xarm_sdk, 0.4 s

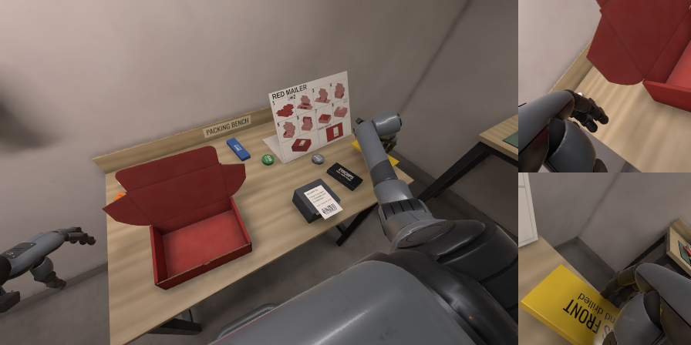R 477 -729 69, 0 0 -100, 21 -98 0, 64, tips 16 8 123, 27 88 125, 6 88 124, -16 88 121. L 432 319 152, 0 1 -100, -90 43 0, 82, tips 16 2 123, 28 -95 125, 6 -96 125, -17 -96 121. Base. Head -24 50. Camera 120 -31 653, 59 -26 -77, -41 -91 0
right.set_servo_cartesian([476.6, -728.6, 69.5, -180.0, 0.3, 12.1])
right.set_gripper_position(566)
right.move_thumb(16.5, 7.7, 123.3)
right.move_index(27.3, 88.0, 124.6)
right.move_middle(5.6, 88.3, 124.4)
right.move_ring(-16.3, 88.2, 120.8)
left.set_servo_cartesian([432.4, 319.4, 151.9, 180.0, 0.6, -115.5])
left.set_gripper_position(723)
left.move_thumb(16.3, 2.4, 123.5)
left.move_index(28.0, -95.4, 124.7)
left.move_middle(5.6, -96.0, 124.7)
left.move_ring(-17.0, -96.4, 120.8)
base.move(0.0, 0.0, 0.0)
head.move(-24.0, 49.9)

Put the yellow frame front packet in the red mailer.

right.set_servo_cartesian([476.5, -728.4, 84.5, -179.8, 0.4, 12.1])
right.set_gripper_position(436)
right.move_thumb(17.8, 30.8, 121.3)
right.move_index(26.4, 74.7, 124.5)
right.move_middle(5.6, 81.0, 124.3)
right.move_ring(-16.3, 84.4, 120.8)
left.set_servo_cartesian([432.5, 319.4, 151.8, 180.0, 0.6, -115.5])
left.move_thumb(17.1, 2.3, 123.5)
left.move_index(28.2, -95.4, 124.7)
left.move_middle(5.6, -95.8, 124.7)
left.move_ring(-17.4, -96.2, 120.8)
head.move(-23.9, 49.9)
